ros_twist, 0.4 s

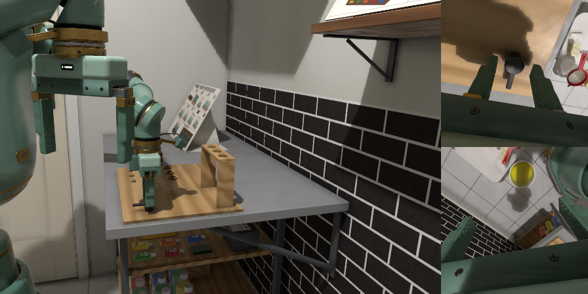R 385 -314 257, -1 0 -100, -94 34 0, 110. L 416 46 42, 0 -1 -100, 26 -97 1, 44. Base. Camera 536 -784 375, 6 97 -23, 100 -6 3

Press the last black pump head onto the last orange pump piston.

right_twist: {linear: {x: 0.000, y: 0.000, z: 0.000}, angular: {x: 0.00, y: 0.00, z: 0.00}}
right_gripper: {position: 0.110}
left_twist: {linear: {x: 0.000, y: -0.001, z: -0.035}, angular: {x: 0.00, y: 0.00, z: 0.00}}
left_gripper: {position: 0.044}
cmd_vel: {linear: {x: 0.000, y: 0.000}, angular: {z: 0.000}}
